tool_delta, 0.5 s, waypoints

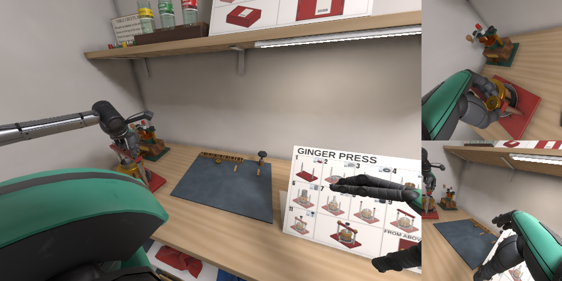R 243 255 146, -48 77 43, -12 -54 83, 96, tips 15 -12 123, 21 106 124, 4 106 125, -13 107 122, -28 104 102. L -322 305 474, 0 100 1, 45 1 -89, 22, tips 15 -29 124, 24 -65 126, 6 -68 125, -10 -41 65, -21 -39 59. Base. Head 46 26. Camera 527, -3 48 88, 100 5 0

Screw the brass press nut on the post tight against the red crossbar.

R501500499500500500500 L498501500499499526483t504473490i497516495m499516495r500500494l501500496 B500500500 E499500
